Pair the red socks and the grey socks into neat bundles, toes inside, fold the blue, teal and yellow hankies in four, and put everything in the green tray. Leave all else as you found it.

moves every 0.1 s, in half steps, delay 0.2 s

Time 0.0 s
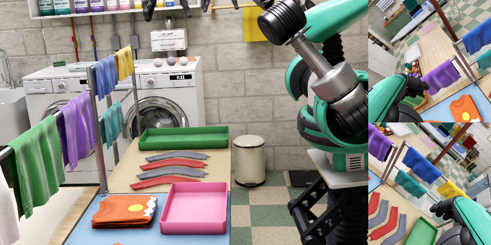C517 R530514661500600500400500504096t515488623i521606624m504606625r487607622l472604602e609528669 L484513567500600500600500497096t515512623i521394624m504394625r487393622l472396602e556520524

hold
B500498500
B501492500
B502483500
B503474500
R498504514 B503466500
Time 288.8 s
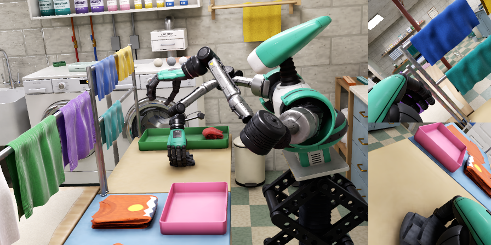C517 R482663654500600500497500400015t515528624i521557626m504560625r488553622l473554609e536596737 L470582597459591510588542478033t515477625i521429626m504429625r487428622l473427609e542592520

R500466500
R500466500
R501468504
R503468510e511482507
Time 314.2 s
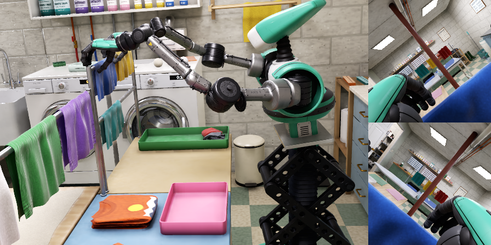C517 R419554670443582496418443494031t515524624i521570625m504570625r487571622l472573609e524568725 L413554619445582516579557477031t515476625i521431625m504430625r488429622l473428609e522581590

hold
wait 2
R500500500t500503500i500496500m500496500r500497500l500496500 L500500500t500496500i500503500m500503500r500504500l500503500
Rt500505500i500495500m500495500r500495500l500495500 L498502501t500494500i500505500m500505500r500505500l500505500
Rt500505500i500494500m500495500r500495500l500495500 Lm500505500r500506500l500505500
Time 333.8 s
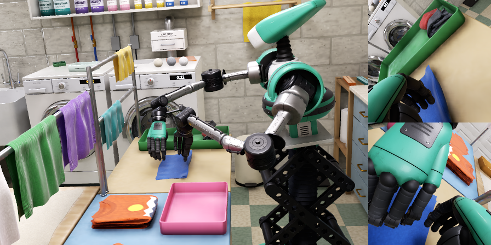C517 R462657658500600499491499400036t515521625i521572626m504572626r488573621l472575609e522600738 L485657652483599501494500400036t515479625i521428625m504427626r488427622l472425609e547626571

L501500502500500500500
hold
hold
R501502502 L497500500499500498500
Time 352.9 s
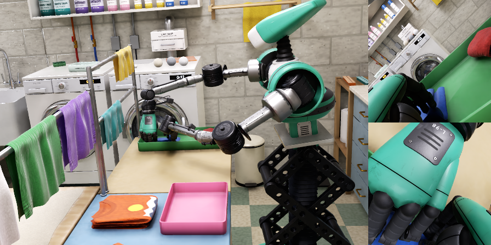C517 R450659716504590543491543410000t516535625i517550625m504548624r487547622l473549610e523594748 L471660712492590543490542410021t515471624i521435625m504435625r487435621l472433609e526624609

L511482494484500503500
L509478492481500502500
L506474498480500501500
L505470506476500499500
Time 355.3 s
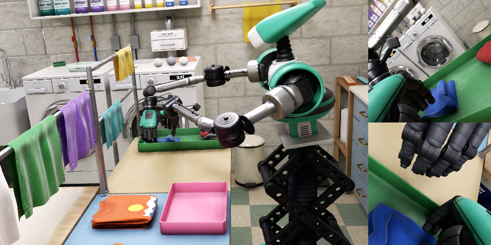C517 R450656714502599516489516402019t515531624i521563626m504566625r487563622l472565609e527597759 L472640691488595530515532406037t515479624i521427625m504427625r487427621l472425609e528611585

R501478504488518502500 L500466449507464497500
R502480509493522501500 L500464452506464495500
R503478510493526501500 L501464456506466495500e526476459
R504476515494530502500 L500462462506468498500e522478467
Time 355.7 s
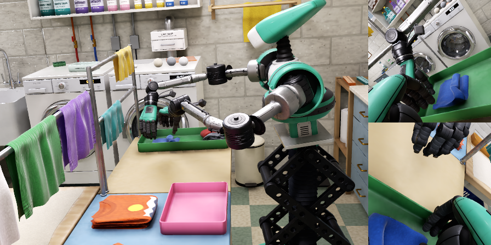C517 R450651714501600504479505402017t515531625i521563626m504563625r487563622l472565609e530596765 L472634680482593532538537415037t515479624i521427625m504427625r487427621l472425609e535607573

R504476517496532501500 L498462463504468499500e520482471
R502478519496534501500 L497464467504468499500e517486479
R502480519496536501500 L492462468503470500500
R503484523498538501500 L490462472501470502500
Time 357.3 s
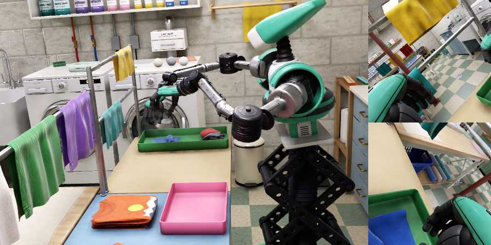C517 R452641731500600500416500446017t515531625i521563626m504563625r487563622l472565609e546587784 L466609662462590520580543459037t515479624i521427625m504427625r487427621l472425609e538600567

R504506502500510500500
R505508503502516499500t500505500i500495500m500495500r500495500
R504510502502518499500t500504499i500497499m500499500
R506516501502520499500t501510497i500494498m500497499
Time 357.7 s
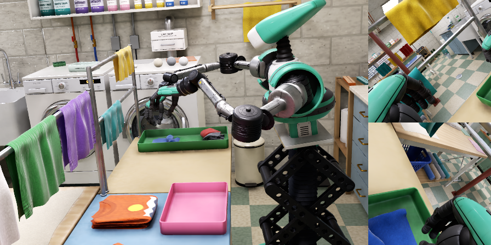C517 R453642731501600500412501453007t515536625i521557626m504558625r487558622l472559609e546587785 L466609662462590520580543459037t515479624i521427625m504427625r487427621l472425609e538600567

R507520502502522499500t500502500i500498500m500499500
R508524504500524497500t501506498i500497499m500498499
R508526504500524497500t501511496i499494498m500497499
R510530502500524497500t500496501i500502500m500500501
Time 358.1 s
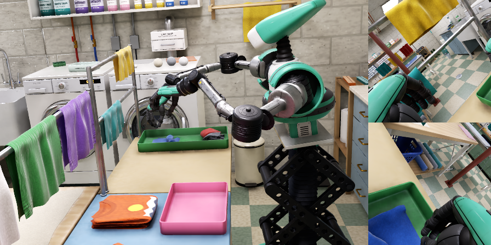C517 R454646732502600501406502466000t515541623i521554625m504556625r487557622l472559609e547587785 L466609662462590520580543459037t515479624i521427625m504427625r487427621l472425609e538600567

R508532501502526499500i500503501m500501501
R510534502500526497500
R510534502500524497500
R510534502500522497500
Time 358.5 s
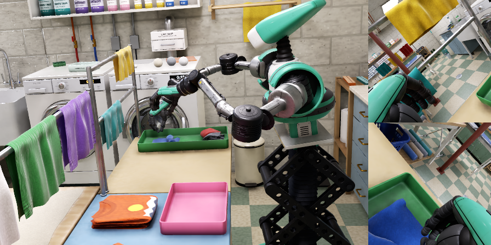C517 R455652732503600500401503484003t515538624i521556625m504556625r487557622l472559609e547589785 L466609662462590520580543459037t515479624i521427625m504427625r487427621l472425609e538600567

R510534502500520497500
R507532502500514497500e492504493
R504526502502506499500
R500514500
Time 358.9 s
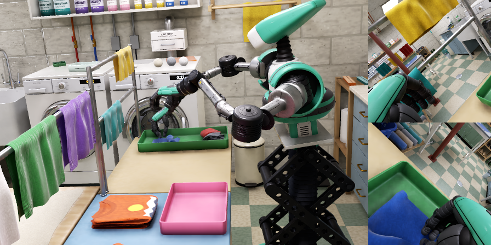C517 R457660733505600500400505498004t515537624i521556625m504556625r487557622l472559609e546591784 L466609662462590520580543459037t515479624i521427625m504427625r487427621l472425609e538600567

hold
R500500500500500500500
hold
Rt500497500i500503500m500503500r500503500l500503500
R503502500t500491500i500508500m500510500r500508500l500507500
R506504501t500487500i500513500m500515500r500513500l500511500
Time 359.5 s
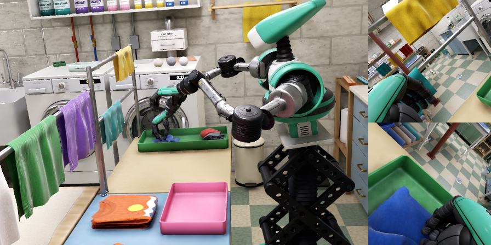C517 R457661733505600500400505498004t515537624i521556625m504556625r487557622l472559609e545591784 L466609662462590520580543459037t515479624i521427625m504427625r487427621l472425609e538600567

R508504501t500484500i500517500m500518500r500511500l499516500
R508502501t500483500i500523500m501523500r500512500l500516500
R508502501t500482500i500528499m501527499r500514501l500518499
R506502501t500481500i500529498m501529498r500516501l501516498
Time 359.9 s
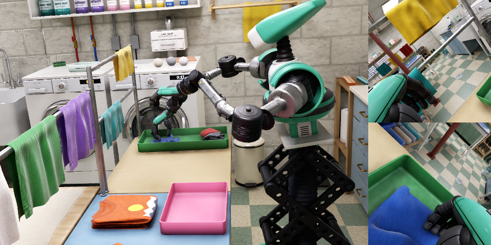C517 R458662733505600500400505498034t515522624i521570625m504572624r487570622l472574610e546591785 L466609662462590520580543459037t515479624i521427625m504427625r487427621l472425609e538600567

R506504501t500488500i500522497m500522498r500515500
R506504501i500512497r500509499
R508502501t500499500i500496501m500504500
R508500501i500489503m500499501
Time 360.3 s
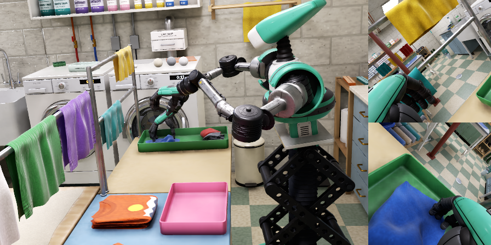C517 R460662733505600500400505498086t515502624i521603623m505603623r487590622l472593608e547591785 L466609662462590520580543459037t515479624i521427625m504427625r487427621l472425609e538600567

R507500499i500489503m499495502
R507500499i500492502m499492502
R508502501i500493501m499491502
R508502501i501494501m500491502
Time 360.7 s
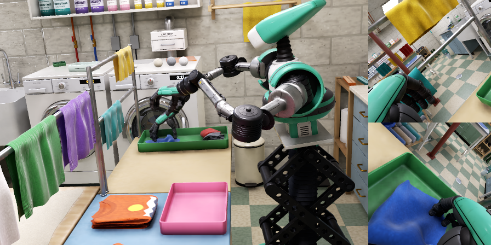C517 R461661733505600500400505498083t515502624i521595625m504603624r487592622l473593608e548591786 L466609662462590520580543459037t515479624i521427625m504427625r487427621l472425609e538600567

R508502501m500491501
R510504500m500491501
R510504500t500506500i500498500m500498500r500497500l500498501
R508504501t500514500i499495500m500498500l500497501
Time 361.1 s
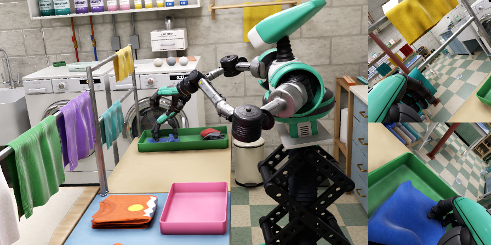C517 R462661733504600500400504498076t515502624i521590626m504595625r487592622l473593608e549591787 L466609662462590520580543459037t515479624i521427625m504427625r487427621l472425609e538600567

R508504501t501517500i499493500m500497500r500497500l500497501
R508504501t500509500m500495501r500496500l500496501
R510504500t500488500i500506500m500497501r500503500l500503499
R510504500i501510499
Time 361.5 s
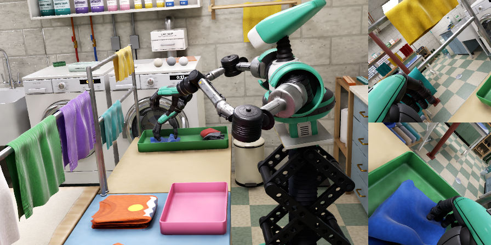C517 R464661733504600500400504498058t516516625i521585626m504594625r487589622l473590609e550591788 L466609662462590520580543459037t515479624i521427625m504427625r487427621l472425609e538600567

R510504500i501509499m500497500
R508504501i500503499
Rt500497499i500499500m500496500
R506502501i500498500
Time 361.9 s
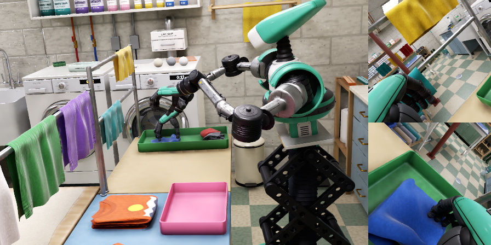C517 R465661733504600500400504498075t515503625i521594625m504593625r487592622l473593608e551591788 L466609662462590520580543459037t515479624i521427625m504427625r487427621l472425609e538600567

Rt500499500
hold
hold
hold
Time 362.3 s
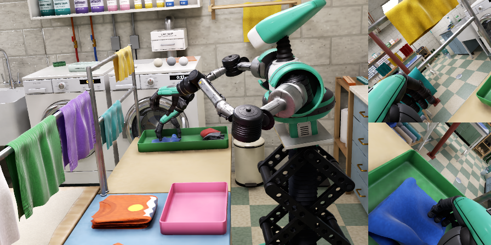C517 R466661733505600500400505498075t515501624i521592625m504591625r487592622l473593608e551591789 L466609662462590520580543459037t515479624i521427625m504427625r487427621l472425609e538600567

R500496500t500505500i500494500m500494500r500496500l500496501
R500488500t500510500i500488500m500490500r500490500l500491501
R500478500t500512500i500487500m500488500r500488500l500489501
R500470500t500511500i500487500m500488500r500488500l500487500
R497472500t500510500i500488500m500488500r500488500l500488500
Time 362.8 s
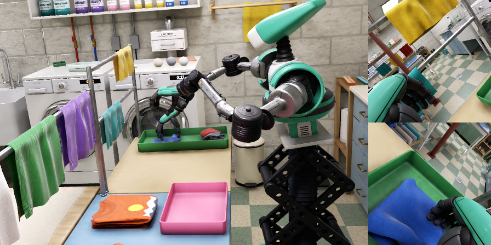C517 R466659733505600500400505498056t515510624i521581625m504582625r487583622l473584609e551591789 L466609662462590520580543459037t515479624i521427625m504427625r487427621l472425609e538600567

R497480500t500510500i500488500m500488500r500488500l500488500
R493490501t500510500i500496500m500495500r500495500l500495500
R490494500t500508500i500496500m500496500r500495500l500497500
R490498500499500506500t500506498i500496499m500497499
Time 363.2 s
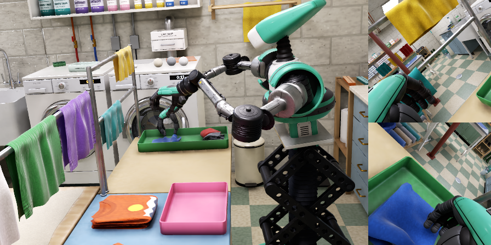C517 R465655733505600500400505498030t515523625i521567625m504568625r487569622l473570609e551589789 L466609662462590520580543459037t515479624i521427625m504427625r487427621l472425609e538600567

R491498502499500508500t500501500i500499500m500498500
R491500502501500507500t500503499i500499500l500499500
R490500503t501511498i500496499m500498500e495494497
R488502502t500501500i499500500m500499500
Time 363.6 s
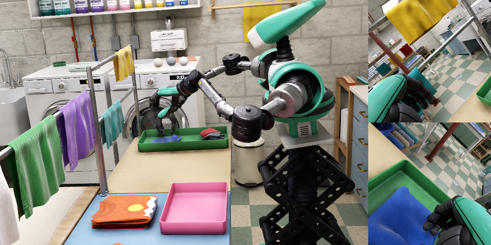C517 R463655734501600500400501498023t515528624i521565625m504566625r487566622l472569609e551590789 L466609662462590520580543459037t515479624i521427625m504427625r487427621l472425609e538600567

R488502502t500505499i500497499m500498499
R490504500t499494501i500503501m500501500
R494504499t499495501
R497508500
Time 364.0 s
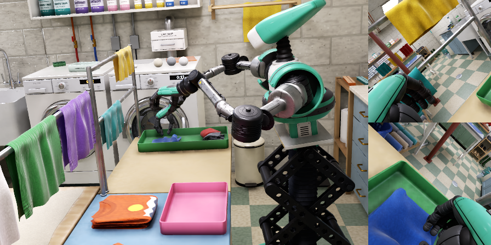C517 R461655734501600500400501498016t516533623i521563624m504564625r487566622l472568609e550589788 L466609662462590520580543459037t515479624i521427625m504427625r487427621l472425609e538600567

R500512500t500498501
R501518502
R501520502
R500520500
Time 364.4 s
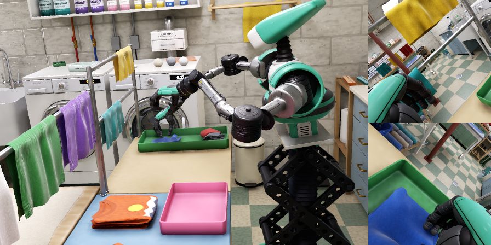C517 R460658734501600500400501498023t515528624i521566625m504565625r487566622l472568609e549590787 L466609662462590520580543459037t515479624i521427625m504427625r487427621l472425609e538600567

R500518500
R500512500
R502508499
R502504499
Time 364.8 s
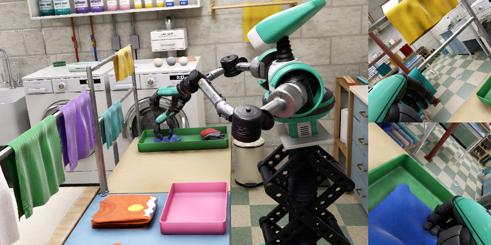C517 R460661734501600500400501498023t515528625i521566625m504565625r487566622l472568609e549592787 L466609662462590520580543459037t515479624i521427625m504427625r487427621l472425609e538600567

hold
hold
R503502500t500498500i500502500m500503501r500502500l500502500
R506502501t500491500i500509500m500510501r500508500l500508500
R507502499t500483500i500516500m500517501r500512500l500513500
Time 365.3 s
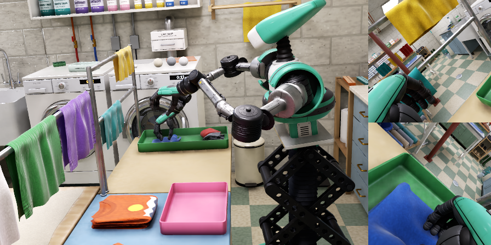C517 R460662734501600500400501498023t515528624i521566625m504566625r487566622l472569609e549592787 L466609662462590520580543459037t515479624i521427625m504427625r487427621l472425609e538600567

R508502501t501477498i500522499m500524499r500516500l500514500
R508502501t501475498i500526498m500527498r500515500l500515499
R507502502t500483500i500524498m500529497r500518500l500515497
R506502501t499492501i500508500m500522497
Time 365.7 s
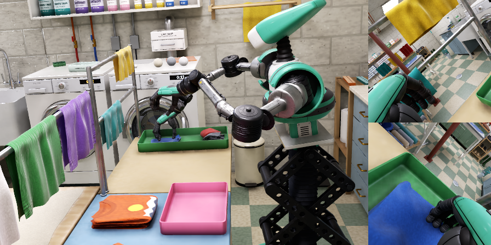C517 R462662734501600500400501498071t516504623i521590625m504590624r487584622l472587609e550592788 L466609662462590520580543459037t515479624i521427625m504427625r487427621l472425609e538600567

R507500499i500498501m500508499l500505498
R509498498t500501500i500494501m500492502l500502499
R507498499t500507501i500494501m500492503r500498500l500499500
R506500501t501516502i500490502m500492503r500497500l500498501
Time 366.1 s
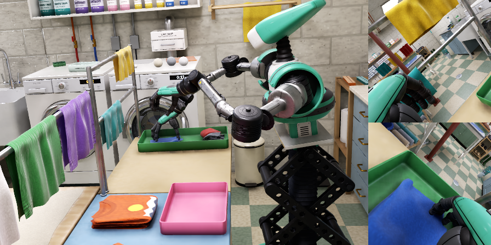C517 R464662734501600500400501498088t515497624i521597625m504604624r487596622l472597606e551592788 L466609662462590520580543459037t515479624i521427625m504427625r487427621l472425609e538600567

R508500501t501520501i500489502m500493502r500496500l500498501
R508500501t500511500i500493501m500495501
R508502501t500502499i500498500l500498501
R508502501t500497499i500499499m500497499r500496500l500496501
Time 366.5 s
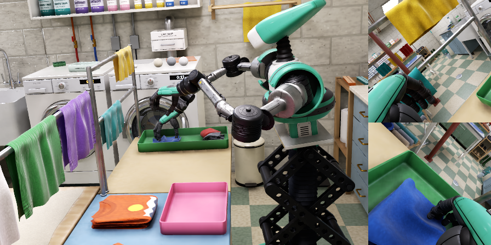C517 R465662734500600500400500498064t516514626i521588627m504597626r487593622l472594607e552592789 L466609662462590520580543459037t515479624i521427625m504427625r487427621l472425609e538600567

R508502501t500496499r500495500l500495502
R507502499i500498500m500496500r500494500l500495501
R507500499t500499500i500497500m500496501r500495500l500496501
R508500501t500499500m500497500l500497500
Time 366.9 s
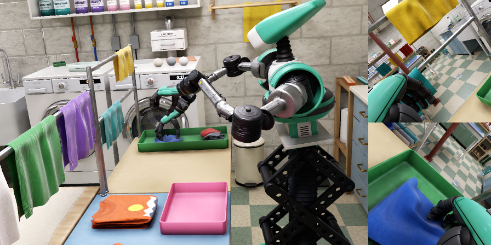C517 R466662734500600500400501498066t515510625i521587626m504595625r487587622l472589609e553592790 L466609662462590520580543459037t515479624i521427625m504427625r487427621l472425609e538600567

R508502501i500498500
R507502499m500498500r500499500
R507500499l500499500
hold
